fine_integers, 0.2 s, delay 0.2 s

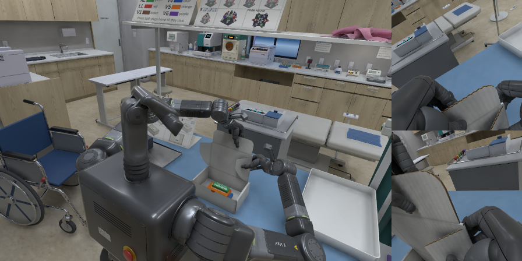R 556 -106 171, -15 81 -57, 98 17 -1, 15, tips 15 33 122, 21 63 124, 4 64 123, -12 64 122, -28 66 109. L 567 -59 259, -2 -21 -98, -100 7 0, 0, tips 16 -40 124, 22 -52 125, 4 -52 124, -12 -50 121, -27 -50 109. Base. Camera -323 -386 788, 75 48 -45, 55 -83 4
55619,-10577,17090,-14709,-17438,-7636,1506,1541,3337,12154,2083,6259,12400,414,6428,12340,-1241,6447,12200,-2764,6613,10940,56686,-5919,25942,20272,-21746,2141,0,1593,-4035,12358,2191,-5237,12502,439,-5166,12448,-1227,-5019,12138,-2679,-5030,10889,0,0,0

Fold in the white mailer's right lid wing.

56067,-10029,17545,-15100,-16399,-8570,16,1575,4804,11740,1973,4434,11942,414,5499,12201,-1241,5675,12202,-2765,5846,10941,56664,-5927,25724,20317,-21719,2089,0,2021,-7505,10426,1897,-3245,11498,494,-4319,12013,-1155,-4325,11797,-2680,-5012,10881,0,-19,-2
